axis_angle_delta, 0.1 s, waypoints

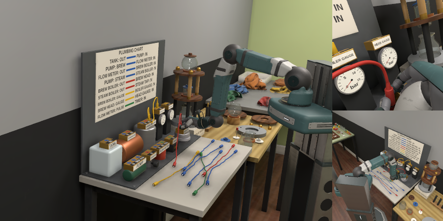R 450 -464 91, 84 -20 -51, -19 -98 6, 0, tips 22 39 103, 19 57 109, 6 45 62. Base. Camera 1061 1523 777, -25 -93 -27, -97 24 6

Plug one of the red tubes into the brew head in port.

position: -0.1 0.4 -1.7; rotation: 0.87 -0.38 -0.33 1.4; gripper: 0.0; thumb: -0.2 1.4 -0.7; index: 0.5 -2.0 -1.3; middle: 0.1 0.0 -0.1
base: 0.0 0.0 0.0
